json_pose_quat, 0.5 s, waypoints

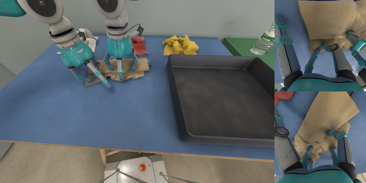R 474 -6 19, 10 -2 -100, -98 17 -10, 126, tips 0 -102 103, 29 0 124, 0 47 125, -40 0 123. L 444 106 14, -2 -15 -99, 67 -74 10, 6, tips 0 10 123, 96 0 108, 0 -10 123, -96 0 108. Base. Head -9 52. Camera 150 -11 277, 61 -9 -78, -15 -99 0
{"right": {"position": [0.474, -0.006, 0.019], "rotation": [0.031, -0.643, 0.764, -0.037], "gripper": 0.126, "thumb": [0.000, -0.102, 0.103], "index": [0.029, 0.000, 0.124], "middle": [0.000, 0.047, 0.125], "ring": [-0.040, 0.000, 0.123]}, "left": {"position": [0.444, 0.106, 0.014], "rotation": [0.066, 0.931, 0.357, -0.036], "gripper": 0.006, "thumb": [0.000, 0.010, 0.123], "index": [0.096, 0.000, 0.108], "middle": [0.000, -0.010, 0.123], "ring": [-0.096, 0.000, 0.108]}, "base": [0.000, 0.000, 0.000], "head": [-0.150, 0.902]}

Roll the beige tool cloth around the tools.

{"right": {"position": [0.478, -0.006, 0.015], "rotation": [0.029, -0.643, 0.765, -0.035], "thumb": [0.000, -0.101, 0.103], "middle": [0.000, 0.055, 0.125]}, "left": {"position": [0.444, 0.107, 0.011], "rotation": [0.065, 0.931, 0.357, -0.037], "gripper": 0.014, "index": [0.096, 0.000, 0.109], "middle": [0.000, -0.018, 0.127]}}
